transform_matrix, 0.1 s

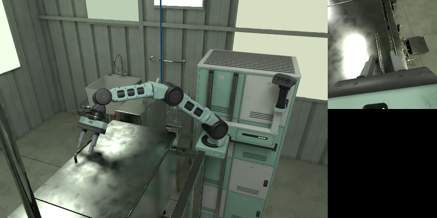R 808 -564 1557, 66 -4 -75, 1 -100 6, 44. Camera 1497 48 2201, -82 -31 -47, -35 94 0
matrix: 0.753 0.010 0.658 0.808 0.048 -0.998 -0.040 -0.564 0.656 0.062 -0.752 1.557; gripper: 0.044

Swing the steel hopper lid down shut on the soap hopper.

matrix: 0.754 0.008 0.656 0.794 0.047 -0.998 -0.041 -0.561 0.655 0.061 -0.753 1.573; gripper: 0.077
